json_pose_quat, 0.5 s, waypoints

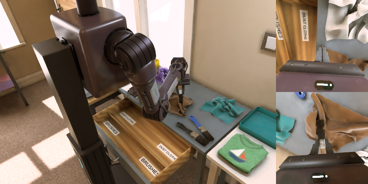R 500 -34 873, 12 0 -99, -70 71 -8, 21. L 320 129 818, 8 0 -100, 100 0 8, 2. Base. Camera -241 -683 1613, 45 67 -59, 78 -61 -10
{"right": {"position": [0.500, -0.034, 0.873], "rotation": [0.057, -0.380, 0.923, -0.021], "gripper": 0.021}, "left": {"position": [0.320, 0.129, 0.818], "rotation": [0.029, 0.706, 0.707, 0.029], "gripper": 0.002}, "base": [0.000, 0.000, 0.000]}

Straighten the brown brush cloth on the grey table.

{"right": {"position": [0.508, -0.043, 0.876], "rotation": [0.051, -0.343, 0.938, -0.019], "gripper": 0.015}, "left": {"gripper": 0.003}}
